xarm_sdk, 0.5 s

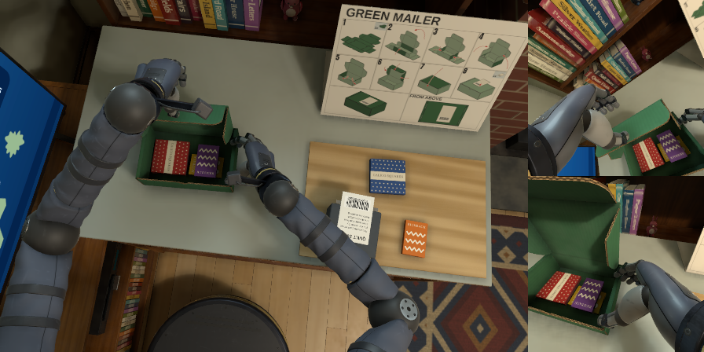R 614 -21 243, 0 58 -82, 100 -3 -2, 81, tips 19 -1 125, 23 96 125, 4 95 125, -13 96 121, -28 97 106. L 679 85 448, 2 0 -100, -100 -3 -2, 50, tips 15 -14 125, 21 -79 126, 4 -79 126, -13 -80 122, -27 -82 109. Base. Camera 351 -127 1214, 24 3 -97, 11 -99 0
right.set_servo_cartesian([614.2, -21.3, 242.5, -178.7, -35.3, 87.3])
right.set_gripper_position(719)
right.move_thumb(18.6, -0.7, 124.8)
right.move_index(23.2, 95.6, 125.3)
right.move_middle(3.9, 95.5, 125.2)
right.move_ring(-12.8, 95.8, 121.4)
right.move_little(-27.7, 96.7, 106.3)
left.set_servo_cartesian([678.7, 85.1, 448.2, -178.8, 0.0, -88.5])
left.set_gripper_position(442)
left.move_thumb(15.1, -14.1, 124.5)
left.move_index(20.6, -78.7, 125.6)
left.move_middle(4.0, -79.5, 125.5)
left.move_ring(-12.8, -79.8, 121.6)
left.move_little(-27.1, -82.0, 109.2)
base.move(0.0, 0.0, 0.0)

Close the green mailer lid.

right.set_servo_cartesian([613.6, -21.9, 233.5, -177.0, -34.7, 86.7])
right.move_thumb(15.5, -1.3, 124.6)
right.move_index(20.9, 94.7, 125.5)
right.move_middle(4.1, 95.0, 125.2)
right.move_ring(-12.8, 96.0, 121.4)
right.move_little(-27.3, 97.3, 105.8)
left.set_servo_cartesian([689.0, 86.1, 447.4, -182.1, 0.0, -88.5])
left.set_gripper_position(441)
left.move_thumb(14.7, -14.8, 124.5)
left.move_index(20.5, -78.9, 125.6)
left.move_middle(4.1, -79.6, 125.5)
left.move_ring(-12.6, -80.1, 121.6)
left.move_little(-27.3, -82.3, 109.1)
base.move(0.1, 0.0, 0.0)
